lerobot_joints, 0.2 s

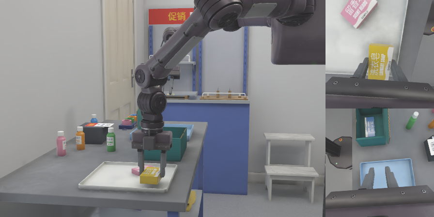R joints 94 36 -115 49 -70 47 9, 603 -271 216, -7 50 -87, 99 15 0, 26. L joints 84 58 -122 88 -52 -2 36, 455 364 44, 1 0 -100, -99 -10 -1, 51. Torso joints 850. Base. Camera 95 1407 388, 30 -94 -14, -95 -30 -1
{"right_j1.pos": 93.6, "right_j2.pos": 35.9, "right_j3.pos": -114.5, "right_j4.pos": 49.0, "right_j5.pos": -69.6, "right_j6.pos": 46.5, "right_j7.pos": 8.9, "right_grip.pos": 23, "left_j1.pos": 84.3, "left_j2.pos": 57.5, "left_j3.pos": -122.2, "left_j4.pos": 87.6, "left_j5.pos": -52.1, "left_j6.pos": -1.8, "left_j7.pos": 36.2, "left_grip.pos": 47, "t1.pos": 849.6, "forward.pos": 0.0, "left.pos": 0.0, "turn_left.pos": 0.0}

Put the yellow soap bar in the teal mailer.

{"right_j1.pos": 93.6, "right_j2.pos": 35.9, "right_j3.pos": -114.5, "right_j4.pos": 49.0, "right_j5.pos": -69.6, "right_j6.pos": 46.6, "right_j7.pos": 8.8, "right_grip.pos": 23, "left_j1.pos": 88.0, "left_j2.pos": 58.2, "left_j3.pos": -119.6, "left_j4.pos": 94.4, "left_j5.pos": -58.3, "left_j6.pos": -3.4, "left_j7.pos": 41.6, "left_grip.pos": 42, "t1.pos": 849.6, "forward.pos": 0.0, "left.pos": -0.1, "turn_left.pos": 0.0}
